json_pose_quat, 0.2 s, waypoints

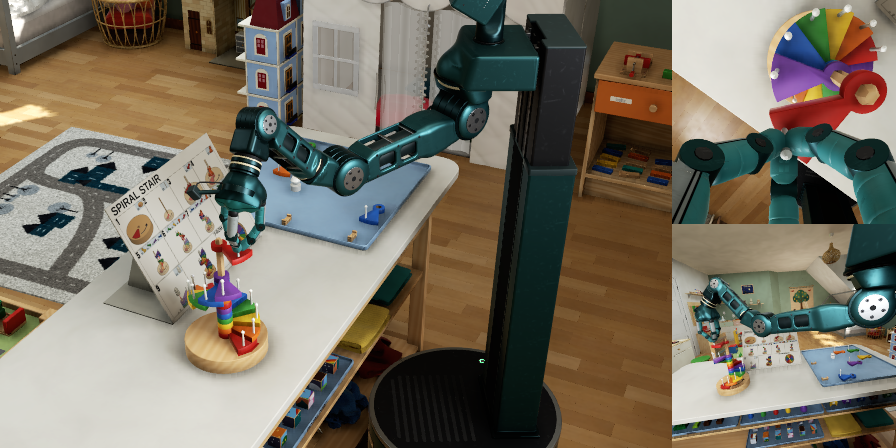R 566 387 302, 9 2 -100, -29 -96 -4, 0, tips 0 -7 152, 8 5 151, -6 3 152. Base. Camera 426 1989 1327, -3 -85 -52, -100 3 1
{"arm": {"position": [0.566, 0.387, 0.302], "rotation": [0.014, -0.988, 0.148, -0.044], "gripper": 0.000, "thumb": [0.000, -0.007, 0.152], "index": [0.008, 0.005, 0.151], "middle": [-0.006, 0.003, 0.152]}, "base": [0.000, 0.000, 0.000]}

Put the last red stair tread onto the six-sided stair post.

{"arm": {"position": [0.567, 0.387, 0.280], "rotation": [0.010, -0.987, 0.154, -0.048], "thumb": [0.002, 0.003, 0.146], "index": [-0.008, -0.008, 0.139], "middle": [0.007, 0.000, 0.145]}}
